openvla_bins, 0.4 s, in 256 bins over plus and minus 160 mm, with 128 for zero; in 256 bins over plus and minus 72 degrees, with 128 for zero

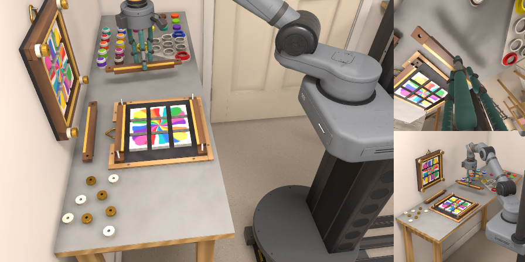R -181 -237 1123, -1 73 69, -21 -67 71, 38. Camera 700, 0 -72 -69

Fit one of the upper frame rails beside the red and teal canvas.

150 144 74 128 132 131 59
